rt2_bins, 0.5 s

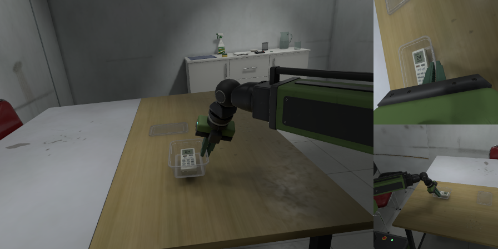R 427 -557 69, 23 -43 -88, -96 5 -28, 6. Camera 517 174 459, -5 -93 -36, -99 8 -8

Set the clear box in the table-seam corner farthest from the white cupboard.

0 187 195 128 128 128 133 255
